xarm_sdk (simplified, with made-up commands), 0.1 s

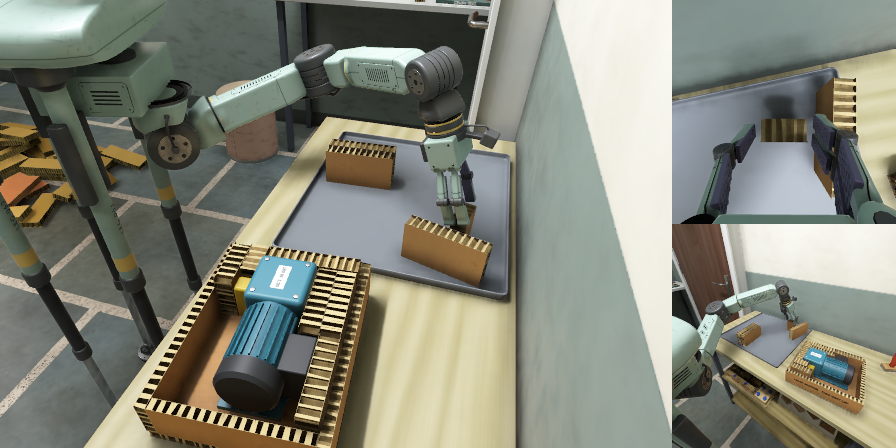R 833 -199 995, 32 -17 -93, -46 -89 0, 71. Base. Camera 630 -869 1490, -4 77 -63, 100 4 0
arm.set_servo_cartesian([833.1, -199.1, 995.5, -180.0, -21.5, -27.6])
arm.set_gripper_position(504)
base.move(0.0, 0.0, 0.0)

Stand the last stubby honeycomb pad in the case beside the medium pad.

arm.set_servo_cartesian([833.2, -198.8, 993.1, -180.0, -21.4, -27.6])
